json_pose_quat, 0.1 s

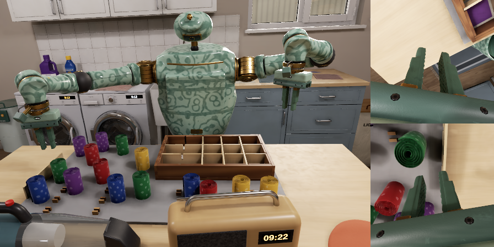R 574 -484 134, 0 0 -100, 22 -98 -1, 20. L 432 342 213, 0 -1 -100, -69 -72 0, 20. Base. Camera 1314 63 504, -92 -9 -37, -8 100 -4
{"right": {"position": [0.574, -0.484, 0.134], "rotation": [0.003, -0.994, -0.108, 0.001], "gripper": 0.020}, "left": {"position": [0.432, 0.342, 0.213], "rotation": [0.003, 0.929, -0.371, 0.002], "gripper": 0.020}, "base": [0.000, 0.000, 0.000]}

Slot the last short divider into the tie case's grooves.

{"right": {"position": [0.587, -0.499, 0.121], "rotation": [0.001, -0.999, -0.039, 0.000]}, "left": {"position": [0.433, 0.342, 0.213]}}
